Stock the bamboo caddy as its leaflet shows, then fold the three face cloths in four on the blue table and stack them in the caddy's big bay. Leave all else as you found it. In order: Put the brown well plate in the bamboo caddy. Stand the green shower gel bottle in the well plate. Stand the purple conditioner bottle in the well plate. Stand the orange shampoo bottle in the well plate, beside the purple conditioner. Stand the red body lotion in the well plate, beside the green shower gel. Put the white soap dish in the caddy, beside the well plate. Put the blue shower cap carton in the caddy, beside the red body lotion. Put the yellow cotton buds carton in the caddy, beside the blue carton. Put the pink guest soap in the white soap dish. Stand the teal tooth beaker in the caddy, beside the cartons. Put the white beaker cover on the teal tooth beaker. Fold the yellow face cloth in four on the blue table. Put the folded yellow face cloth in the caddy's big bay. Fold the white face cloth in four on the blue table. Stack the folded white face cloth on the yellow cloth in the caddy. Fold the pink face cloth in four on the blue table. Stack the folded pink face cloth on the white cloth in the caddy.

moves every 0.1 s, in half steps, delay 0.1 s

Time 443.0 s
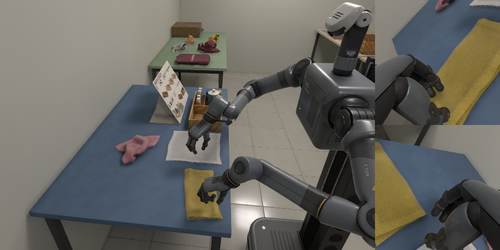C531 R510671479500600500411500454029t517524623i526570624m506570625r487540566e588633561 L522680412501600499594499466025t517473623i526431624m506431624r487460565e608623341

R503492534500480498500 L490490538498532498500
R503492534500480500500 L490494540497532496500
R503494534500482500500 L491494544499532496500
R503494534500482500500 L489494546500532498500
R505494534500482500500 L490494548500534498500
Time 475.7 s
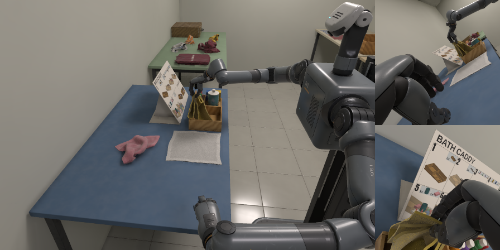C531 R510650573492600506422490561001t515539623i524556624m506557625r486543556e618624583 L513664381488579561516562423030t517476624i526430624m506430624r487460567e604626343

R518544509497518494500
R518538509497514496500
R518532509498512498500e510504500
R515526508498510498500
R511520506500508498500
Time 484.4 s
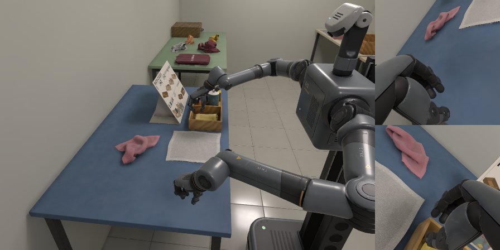C531 R510663556502600500400502506026t516526624i525568624m506568624r487540567e618614586 L498667405501600501573500432025t517474624i525433625m506432625r487460567e591608342

R464510475500498500500 L467508582496474499500
R464512477 L469508586498476498500
R464514479500500500500 L471508586500478498500
R464516479500498498500 L471510586500480498500
R463516482 L474510587500480500500
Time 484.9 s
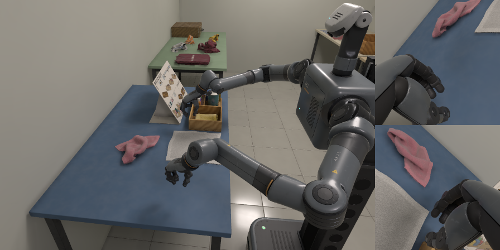C531 R501666550503600500400503505026t516526624i525568624m506568624r487540567e610620582 L490669425503600500585497448025t517474624i525433625m506432625r487460567e579618352

R463518484 L474510587498480500500
R463522486500498500500 L476510587498480498500
R464524490 L476512587500480498500e455518574
R466526491500500500500 L477514587500480500500
R468528493 L479516586498482500500
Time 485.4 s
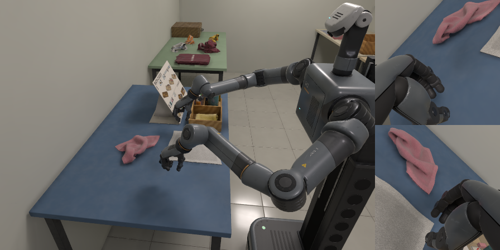C531 R491672547504600500400504504026t516526624i525568624m506568624r487540567e600624576 L483672449504600499594496465025t517474624i525433625m506432625r487460567e566627371

R473532494500500500500 L479518586500486500500
R477532496 L481522586500490500500
R479530495500500500500 L483526584500492500500
R483528497 L485530581500494500500
R486526498500500500500 L486534579500494500500
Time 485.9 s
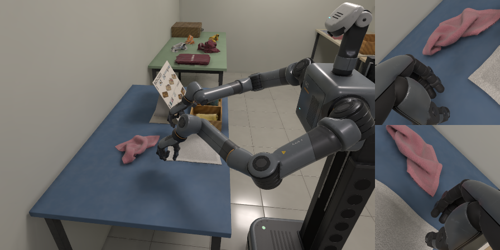C531 R484680545505600500400505504026t516526624i525568624m506568624r487540567e593627570 L478678472505600499597495476025t517474624i525433625m506432625r487460567e558630394

R488524498 L489532571500494502500
R490520500500500500500 L492530562500496502500
R492518499 L494524550500496502500
R492514501 L496518537
R496508501 L497510519
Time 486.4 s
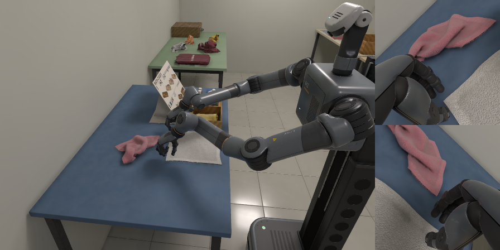C531 R481686545505600499400505504026t516526624i525568624m506568624r487540567e590629566 L475685489505600499598495480025t517474624i525433625m506432625r487460567e556629415

hold
hold
L502500500
hold
hold
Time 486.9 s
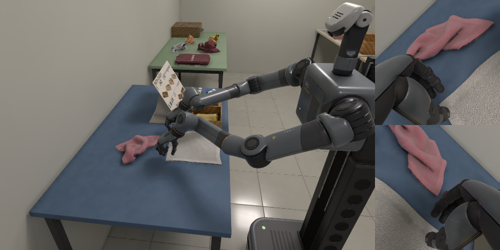C531 R480687545505600500400505504026t516526624i525568624m506568624r487540567e590630565 L475686491505600499598495480025t517474624i525433625m506432625r487460567e557629418

R498510500 L498510500
R498520500 L496520501
R496524501 L496524501
R496524503 L498524500e501500508
R498522500 L498522500e501498508
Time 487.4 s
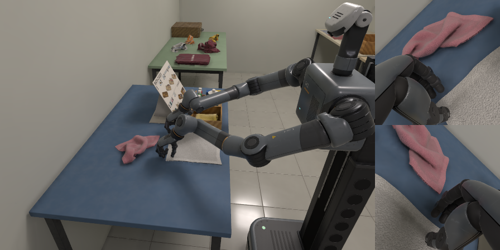C531 R480691546505600500400505504026t516526624i525568624m506568624r487540567e589631564 L474690491505600499598495480025t517474624i525433625m506432625r487460567e557630420

R498518498 L498516500e501500508
L500510500
L500504500
R500506500t501501500
hold
Rt501504500i500499500m500498500 Lt500497500i500504500m500504500
R504504501t501505500i500497500m500496500 L502504500500498502500t500495500i499506500m500506500
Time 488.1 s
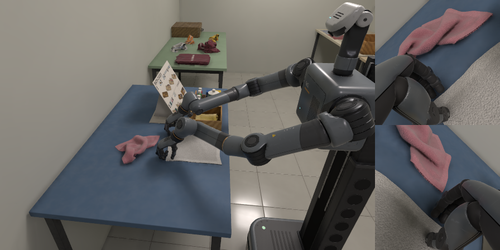C531 R479693546505600500400505504026t516525623i525567624m506568624r487540567e589632563 L474693491504600499598496480025t517474623i525433625m506432625r487460567e558630422

R506504501500500502500 L506504499501498504500m500506500
R506504501t500505500i500497500m500496500 L506504499501500504500t500495500i499506500m500506500
R506504501t500504500i500497500m500496500 L506504497t500495500i499506500m500506500
R506504501t500504500i500497500m500496500 L506504497t501495500i499506500m500506500
R506504501t500504500i500496500m500496500 L504504497t501495500i499507499m500506499
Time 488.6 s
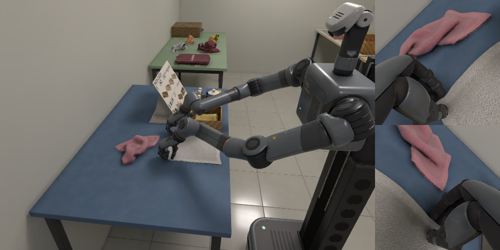C531 R481693546504600500400504504014t517532624i525563624m506562624r487540567e591632564 L475693491502600500598498480009t516468624i524442625m506442625r487460567e558631419

R506504501t500504500i500496500m500496500 L504504497t500495500i499507499m500506499
R506506501t500504500i500496500m500496500 L506506497t500495500i499507499m500506500
Rt500504500i500496500m500495500 Lt500495500i499506499m500505500
Rt500504500i500496500m500495500 Lt500494500m500505500
Rt500504500i500495500m500495500 Lt500493499
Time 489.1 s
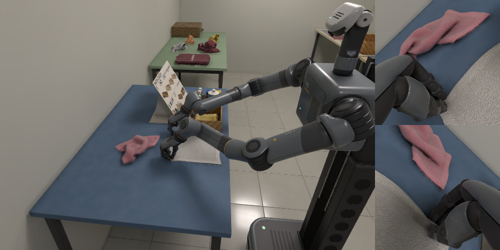C531 R482693545504600500400504504004t517537624i525558625m506556625r487540567e592633565 L476693491502600500598498480000t516463624i524448625m506449625r487460567e558632418

Rt500502500i499494500m500494500 Lt501493498i500504499m500504498
R500506502t500500499i499493499m500493499 Lt502482494i499509497m500510495r500500498
Ri499492499m500493499 Lt503473488i499514494m500514492r500500497
Rt500504499i500496499m500497498 Lt504470486i499515493m500515491
Rt502515496i500494497m500494496r500500499 Lr500500497
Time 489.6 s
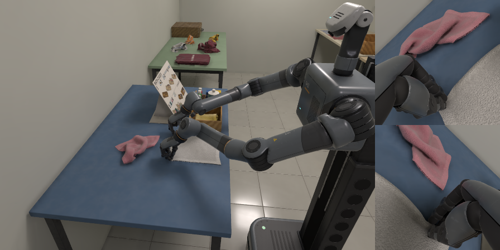C531 R482693545503600500400503503001t516534624i524553625m506551626r487540567e592633565 L476693491502600500598498480000t516458623i524451624m506455624r487460565e558632418

Rt503526491i499490495m500490493r500500497 L500502500m500511493r500500497
Rt504531487i499485493m500486492 L500494498r500500497
Rr500500497 L498484498r500500497
Rr500500497 L498486498t504475488
Rr500500497 Lr500499497
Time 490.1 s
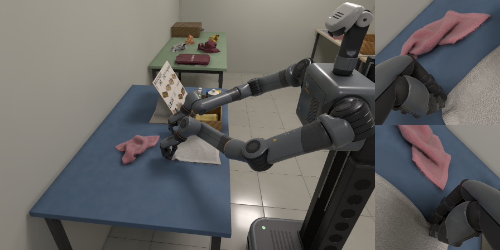C531 R482693545503600500400503504000t515538624i524553625m506551625r487540563e592632565 L476690491502600500598498481000t516457623i524450625m506455624r487460560e558631417

Rr500500497
Rr500500497
Lr500499499
Rr500501498
L498498502t504478490i499513494m500508494r500499500
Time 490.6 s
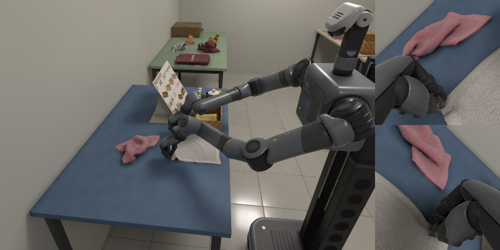C531 R482693545503600500400503504000t515538624i524553625m506551625r487540559e592632565 L476690490502600500598498481000t516457623i524450625m506455624r487458557e558631417

Rr500501499 L497492505501500504500t502494496i500500499m500493500r500501504
Rr500501499 L495490505t501514500i501487500m500484500r500503507
Rr500501499 L496496503500500502500t500521501i502484500m500477501r500501506
Rr500501499 Lt500519502r500500506
Rr500501499 L498502502i501491500r500500504
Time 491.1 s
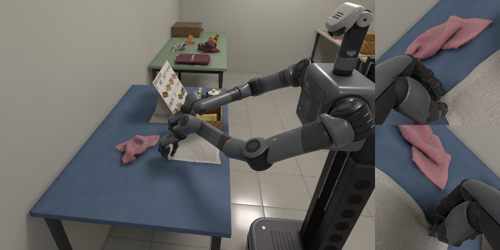C531 R482693545503600500400503504000t515538624i524553625m506551625r487542557e592632565 L476689491500600500598500481018t517471623i525436625m506436624r487460564e558631417

hold
hold
hold
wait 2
L499508504500500498500t500502500i500497500m500498500
L497516507499500496500
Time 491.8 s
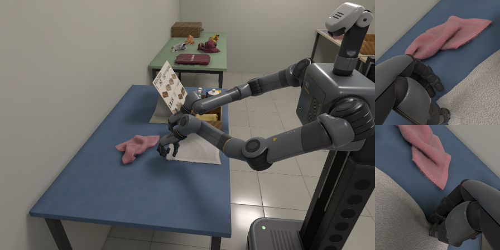C531 R482693545503600500400503504000t515538624i524553625m506551625r486543556e592632565 L476689491500600500598500481030t517476624i526430625m506430625r487460567e558631418

L497518507499500496500t500502500m500498500
L499518504
L498514500
L498510500
hold
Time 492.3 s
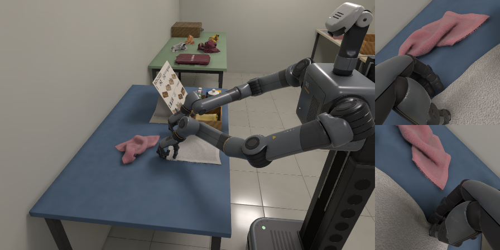C531 R482693545503600500400503504000t515538624i524553625m506551625r486543556e592632565 L475693493502600500598498481034t517478624i526428625m506428625r487460567e558631421

hold
hold
L500506500501500504500
L502506500501500506500
hold
